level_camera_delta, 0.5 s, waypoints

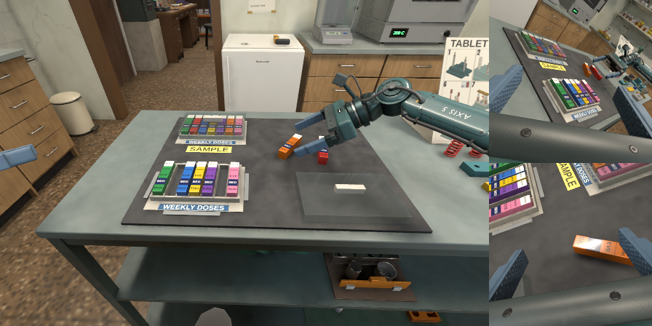R 140 301 476, -81 57 16, 19 -1 98, 110. L -359 217 295, 70 7 71, 67 -39 -63, 110. Base. Camera 1184, 0 63 78, 100 0 0

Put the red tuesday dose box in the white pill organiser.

R589504533500506503500 L500500500 B500500500
